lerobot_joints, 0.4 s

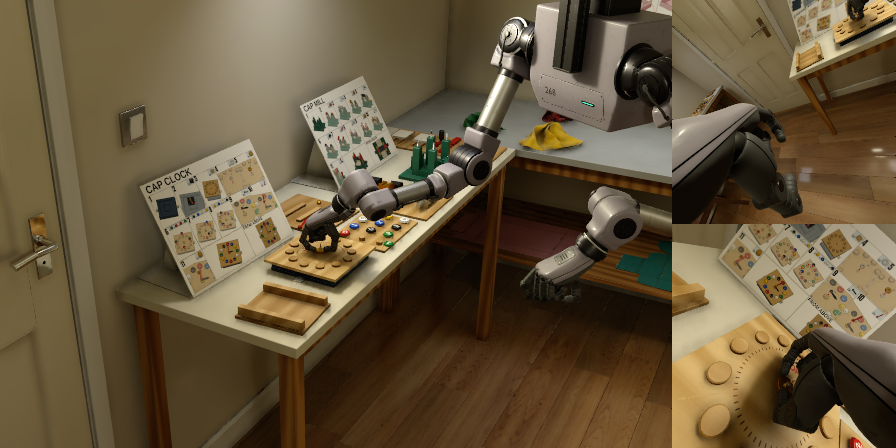R joints 20 -1 66 -32 -65 60, 574 -342 38, 0 1 -100, 62 -78 0, 8, tips 14 29 109, 22 60 110, 5 45 63, -12 43 55, -28 40 51. L joints -9 39 127 45 -73 -7, 420 331 174, 0 0 -100, -87 50 0, 28, tips 16 -17 109, 24 -76 110, 5 -43 74, -11 -40 65, -27 -38 59. Torso joints 619. Base. Camera 1546 1363 1037, -47 -78 -42, -86 51 0
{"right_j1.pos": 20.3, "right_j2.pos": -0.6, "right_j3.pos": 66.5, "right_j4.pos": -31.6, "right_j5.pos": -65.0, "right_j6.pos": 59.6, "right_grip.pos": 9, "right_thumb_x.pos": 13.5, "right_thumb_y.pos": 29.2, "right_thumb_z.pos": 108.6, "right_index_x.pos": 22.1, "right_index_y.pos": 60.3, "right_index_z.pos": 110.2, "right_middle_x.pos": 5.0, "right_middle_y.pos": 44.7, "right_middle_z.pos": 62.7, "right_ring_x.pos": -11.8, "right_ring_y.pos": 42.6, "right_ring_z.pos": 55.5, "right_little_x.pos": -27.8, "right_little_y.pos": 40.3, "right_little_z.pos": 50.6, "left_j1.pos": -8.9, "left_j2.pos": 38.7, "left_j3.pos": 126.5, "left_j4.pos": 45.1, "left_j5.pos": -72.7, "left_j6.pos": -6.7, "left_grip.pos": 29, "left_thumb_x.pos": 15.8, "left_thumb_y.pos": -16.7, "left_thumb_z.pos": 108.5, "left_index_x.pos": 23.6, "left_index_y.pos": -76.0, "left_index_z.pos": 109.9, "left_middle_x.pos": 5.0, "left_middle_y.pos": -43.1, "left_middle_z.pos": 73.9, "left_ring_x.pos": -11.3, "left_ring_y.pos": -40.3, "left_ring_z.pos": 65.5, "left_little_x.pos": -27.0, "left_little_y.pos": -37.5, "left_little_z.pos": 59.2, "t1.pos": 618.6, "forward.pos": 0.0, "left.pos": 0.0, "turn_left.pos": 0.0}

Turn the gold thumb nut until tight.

{"right_j1.pos": 19.5, "right_j2.pos": -0.5, "right_j3.pos": 67.5, "right_j4.pos": -31.5, "right_j5.pos": -65.3, "right_j6.pos": 59.6, "right_grip.pos": 11, "right_thumb_x.pos": 13.0, "right_thumb_y.pos": 27.0, "right_thumb_z.pos": 108.7, "right_index_x.pos": 22.1, "right_index_y.pos": 61.3, "right_index_z.pos": 110.2, "right_middle_x.pos": 5.0, "right_middle_y.pos": 44.7, "right_middle_z.pos": 62.7, "right_ring_x.pos": -11.7, "right_ring_y.pos": 42.7, "right_ring_z.pos": 55.4, "right_little_x.pos": -27.8, "right_little_y.pos": 40.3, "right_little_z.pos": 50.5, "left_j1.pos": -8.9, "left_j2.pos": 38.8, "left_j3.pos": 126.5, "left_j4.pos": 45.2, "left_j5.pos": -72.7, "left_j6.pos": -6.7, "left_grip.pos": 29, "left_thumb_x.pos": 15.9, "left_thumb_y.pos": -17.5, "left_thumb_z.pos": 108.4, "left_index_x.pos": 24.1, "left_index_y.pos": -76.0, "left_index_z.pos": 109.9, "left_middle_x.pos": 5.0, "left_middle_y.pos": -43.1, "left_middle_z.pos": 74.0, "left_ring_x.pos": -11.5, "left_ring_y.pos": -40.3, "left_ring_z.pos": 65.6, "left_little_x.pos": -27.3, "left_little_y.pos": -37.7, "left_little_z.pos": 59.1, "t1.pos": 618.7, "forward.pos": -0.1, "left.pos": 0.0, "turn_left.pos": 0.0}
